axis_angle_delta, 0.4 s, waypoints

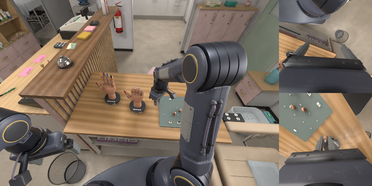R 430 -241 150, 1 0 -100, -50 86 0, 16. L 221 214 292, 0 0 -100, 0 100 0, 110. Camera 46 -21 738, 63 -18 -76, -27 -96 0

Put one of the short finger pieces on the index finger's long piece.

right position: 6.3 7.1 7.4; rotation: -0.01 0.01 1.00 28.0; gripper: 0.0
left rotation: -0.94 -0.09 -0.34 0.1
